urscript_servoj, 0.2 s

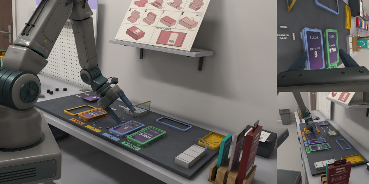R joints -37 30 -1 131 -83 47 80, 479 105 841, 53 -51 -68, 29 -64 71, 90. Torso joints 454. Base. Camera 16 -801 1223, 48 84 -26, 88 -47 9
servoj([-0.6417, 0.5300, -0.0137, 2.2890, -1.4410, 0.8128, 1.3937])
rq_move(46)
set_torso([0.454])
set_base([0.000, 0.000, 0.0000])

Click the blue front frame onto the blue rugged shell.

servoj([-0.6078, 0.4694, -0.0043, 2.2925, -1.4319, 0.7581, 1.2831])
set_base([0.000, 0.000, -0.0003])
